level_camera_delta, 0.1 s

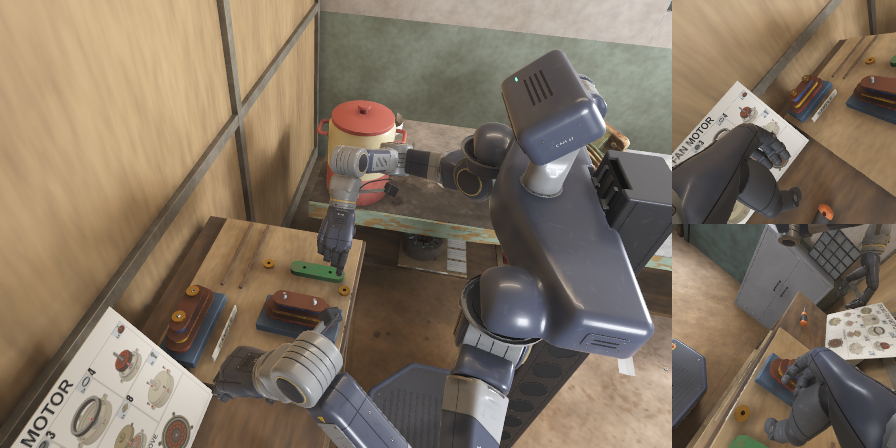R 44 768 680, 0 100 0, -20 0 -98, 33, tips 15 11 124, 15 76 125, 6 43 74, -10 40 66, -21 39 60. L -103 697 335, 1 100 0, 86 0 -52, 40, tips 15 -19 124, 21 -74 126, 4 -74 126, -12 -75 122, -27 -76 110. Base. Camera 912, 3 69 73, 100 -4 0

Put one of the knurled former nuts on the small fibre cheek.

R512531512500500499490t500510500i500496500m500501499r500500499l500500500 L500500500500500500501t500501500i500499500m500500500r500500500l500500500 B500500500
